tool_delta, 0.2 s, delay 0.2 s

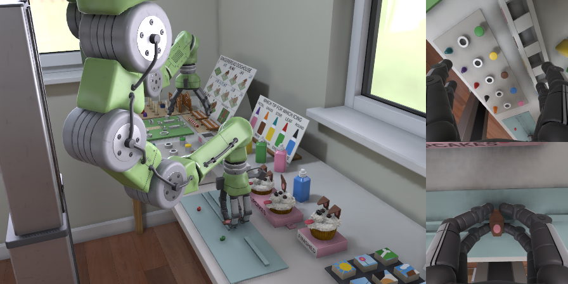R 48 624 979, 0 100 0, 35 0 -94, 7, tips 19 -12 145, 18 11 145, -18 17 147, -18 -18 146. L -99 472 1494, 0 100 0, 99 0 -16, 126, tips 18 74 147, 18 -74 147, -18 -74 147, -18 74 147. Base. Camera 639, -1 37 93, 100 2 0

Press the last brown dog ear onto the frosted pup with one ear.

R500500495500500500499t500500500i500499500m500493498r500507498 L500500500 B500500500
